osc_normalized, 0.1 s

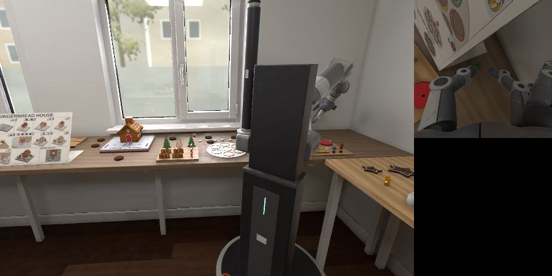R 815 77 136, 11 47 -88, 96 17 22, 26, tips 0 -26 176, 30 124 158, 0 24 178, -30 116 164. Base. Camera -866 -291 505, 72 62 -32, 65 -76 -1

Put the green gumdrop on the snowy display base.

[0.014, 0.013, -0.085, 0.030, 0.086, -0.095, 0.65, 0.000, 0.000, 0.000, 0.000, 0.000, 0.000, 0.000, 0.000, 0.000, 0.000, 0.000, 0.000, 0.000, 0.000, 0.000]
